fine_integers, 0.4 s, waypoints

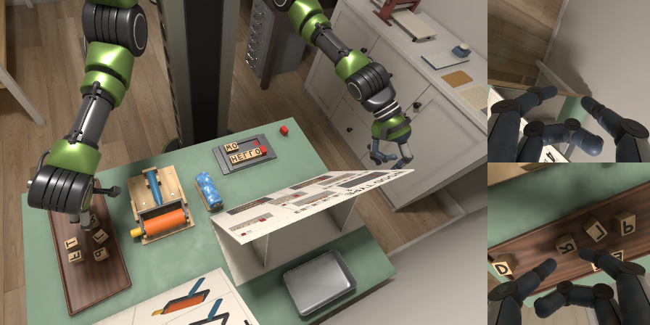R 389 -470 57, 6 -23 -97, 98 -18 10, 7, tips 0 -24 145, 12 21 147, -12 -22 98. L 570 300 146, 48 9 -87, 82 30 48, 8, tips 0 24 146, 12 -23 147, -12 21 97. Base. Camera 726 -272 719, -44 30 -85, 40 91 12
38874,-47026,5720,22517,18525,-1512,687,0,-2413,14539,1151,2133,14661,-1152,-2164,9763,56989,30012,14614,16001,22295,5168,786,0,2441,14585,1152,-2252,14667,-1151,2143,9729,0,0,0

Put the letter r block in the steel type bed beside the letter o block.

38903,-47035,3403,22501,18504,-1524,701,0,-2444,14519,1152,2179,14659,-1151,-2155,9788,57003,30013,14605,16003,22298,5165,801,0,2473,14591,1151,-2230,14655,-1152,2132,9727,-1,-2,2
